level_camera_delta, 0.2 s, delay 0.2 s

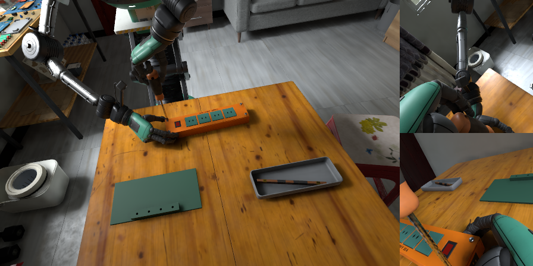R -162 532 477, 76 55 34, 40 1 -92, 68, tips 15 7 125, 24 92 125, 6 90 125, -10 43 56, -22 42 51. L -168 342 501, -3 100 -3, 100 2 -9, 24, tips 16 -27 124, 23 -65 125, 6 -67 126, -10 -43 56, -21 -38 54. Base. Camera 1237, -8 77 64, 99 10 0

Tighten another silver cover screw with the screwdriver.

R500500500500500500485t502529497i499484500m500485498r500499500l500500500 L501502498501600501485t501473491i498512496m500515494r500500500l501500500 B500500500
